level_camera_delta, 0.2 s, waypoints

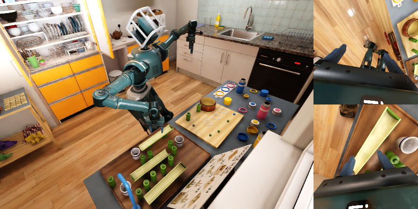R -51 785 716, 2 100 7, 99 -1 -14, 66. L 277 508 1425, 0 100 -1, -5 -1 -100, 110. Base. Camera 896, -4 62 79, 100 6 0

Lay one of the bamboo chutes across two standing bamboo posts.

R489502491499520501500 L500500500 B500500500
